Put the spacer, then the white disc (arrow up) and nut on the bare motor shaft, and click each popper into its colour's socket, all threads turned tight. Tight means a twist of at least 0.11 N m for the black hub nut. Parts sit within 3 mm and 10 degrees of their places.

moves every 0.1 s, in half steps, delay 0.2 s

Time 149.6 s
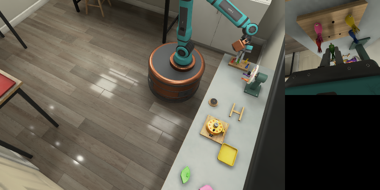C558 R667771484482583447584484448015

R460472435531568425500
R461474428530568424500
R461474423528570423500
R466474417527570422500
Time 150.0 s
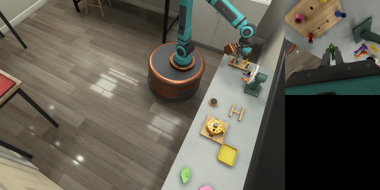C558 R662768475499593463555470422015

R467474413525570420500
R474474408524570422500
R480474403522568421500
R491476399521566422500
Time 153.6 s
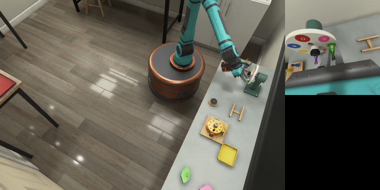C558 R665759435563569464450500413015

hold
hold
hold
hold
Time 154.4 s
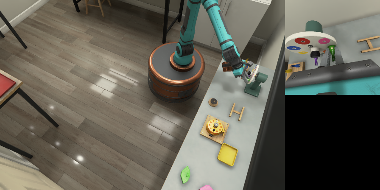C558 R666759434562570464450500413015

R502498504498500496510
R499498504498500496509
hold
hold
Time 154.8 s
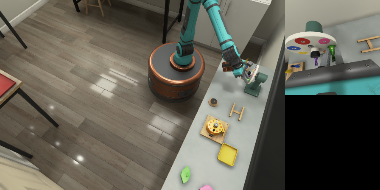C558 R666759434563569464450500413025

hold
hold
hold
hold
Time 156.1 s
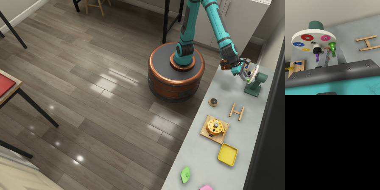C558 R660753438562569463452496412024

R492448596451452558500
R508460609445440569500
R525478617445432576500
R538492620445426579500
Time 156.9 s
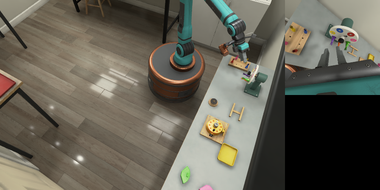C558 R664745467537581454526444421024

R564536600445414576500
R566544594445414576500
R567552586446416574500
R564560577447418573500
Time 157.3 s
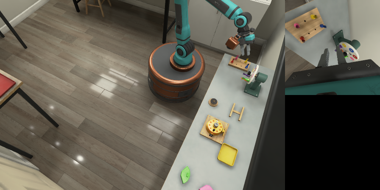C558 R675750485524578443582452468024

R558566562452428567500
R548570546461438558500
R536564529474456543500
R524556514483472530500
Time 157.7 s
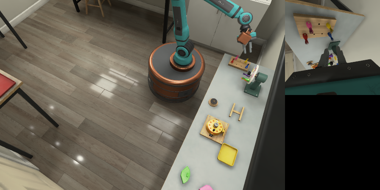C558 R684759495521571433598481511024

R513540506
R507526501497494508500
R501514498
hold
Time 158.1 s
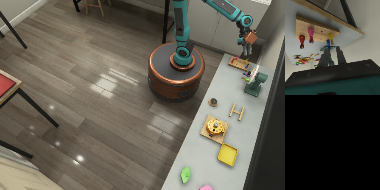C558 R688768497520568429596500527024

R498500499
hold
hold
hold
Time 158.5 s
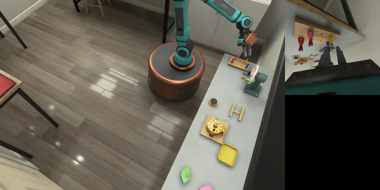C558 R688769497520568430596500528024

hold
R497498500
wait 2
R498506496
R501514493
R502532484
R505544478500498500500
R503548477
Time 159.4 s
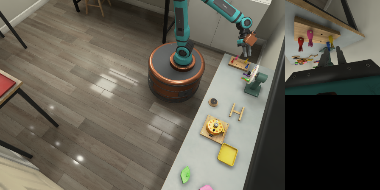C558 R689771496520568430596500528024

R503546480
R501534486
R501522493
hold
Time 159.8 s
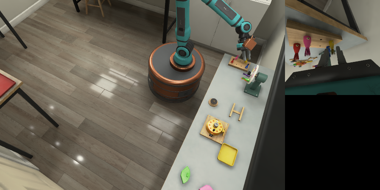C558 R689778493521568430596500528024

hold
hold
R498498499500500500476
hold
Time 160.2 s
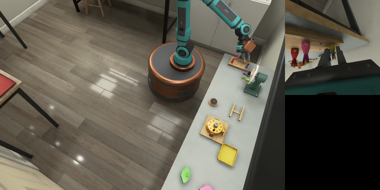C558 R689780492521568430596500528024

hold
R499498502
hold
hold
R499496502
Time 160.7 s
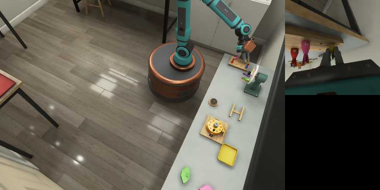C558 R689780492521568430596500528014

R499492502
R497486500
R497478500500502497500
R497468498503506490500
R494458495509514479500
R487450487517528462500
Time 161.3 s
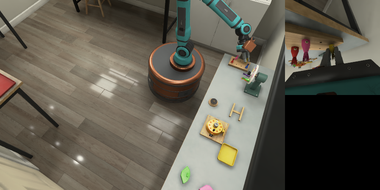C558 R689778492521568430596499528014

R479446478527544447500
R471446469534558432500
R464448459541570423500
R459456452545576415500
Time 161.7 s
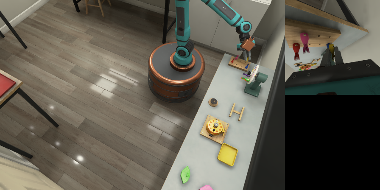C558 R687770489525571434596473507014

R454460445546582414500
R452468441549584413500
R452472439547584415500
R453476434547584415500
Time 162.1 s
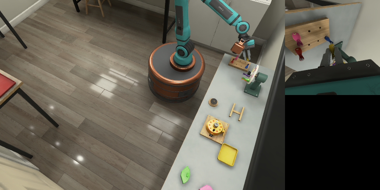C558 R681764482531573439573441466014

R455478431546584414500
R459482429545584415500
R463484427544580420500
R474488430539570429500
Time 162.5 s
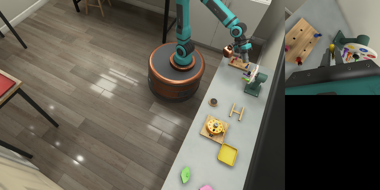C558 R674761472538572442517433428014

R487490436532558441500
R500492449522540459500
R509494463513524474500
R510496477506512487500
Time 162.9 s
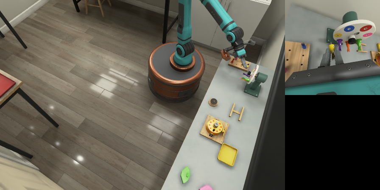C558 R671759460543568441462455420014

R510496487
hold
hold
hold
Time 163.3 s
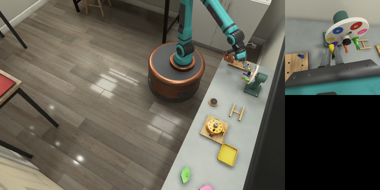C558 R672759457544567440455459421014

R499498502
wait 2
R500498500501500498500
R503496500
R506496499
R510494497
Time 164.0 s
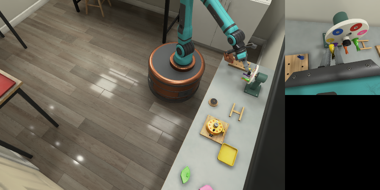C558 R673759457544567441455460420014

R514496496
R516496492
R515496494
R512496494
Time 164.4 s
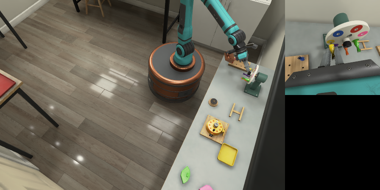C558 R674759456544567441455460420014

hold
hold
R503498500
hold
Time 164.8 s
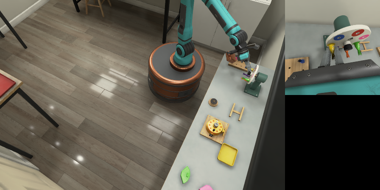C558 R676759455544568441455460420014

hold
R516498492
R526498487
R527498486498498499500
R527498486
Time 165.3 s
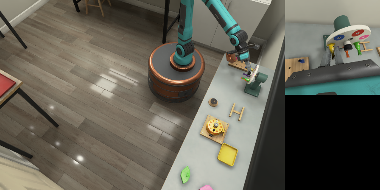C558 R676759455543568441455460420014

hold
hold
hold
hold
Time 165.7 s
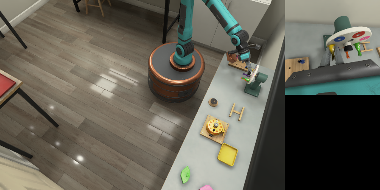C558 R677759455543569442456460420015

R509498495
R501498498498500496510
R500498500498500496509
R499500502
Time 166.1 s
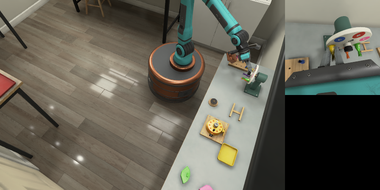C558 R677759455543568441455460420018

hold
hold
hold
hold
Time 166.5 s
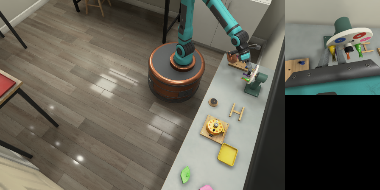C558 R677759455544568441455460420024

hold
hold
R495494506
R491488511
R483478522
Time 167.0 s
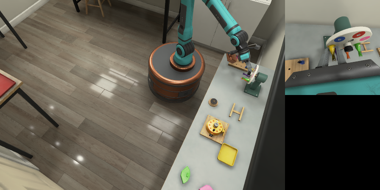C558 R677759455544568441455460420024

R475470531496496502500
R467462545491488511500
R463460560484478523500
R464464574474462543500
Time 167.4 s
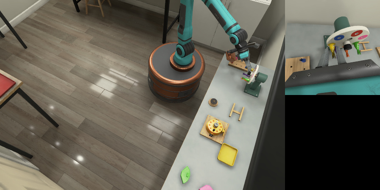C558 R675756458545567441456459420024

R469474588465448559500
R477486597457434576500
R483498602454424586500
R489510604454418593500
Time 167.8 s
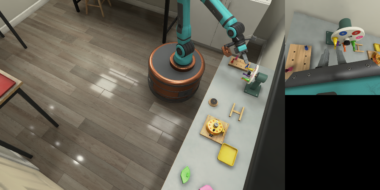C558 R670751469541569440483441421024

R496518602454414593500
R501524601455414595500
R505532596455414595500
R509536592455414595500
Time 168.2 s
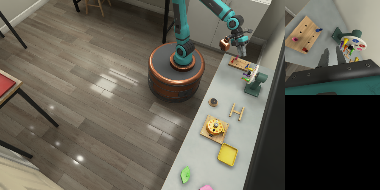C558 R668753485532572439547432444024

R512544584456416593500
R514548572460422586500
R514552560465432579500
R512552540473448563500
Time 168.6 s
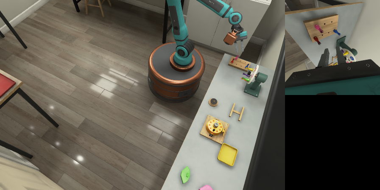C558 R670759499524572435592461491024

R510548526481462546500
R507536511490478528500
R505524504
hold
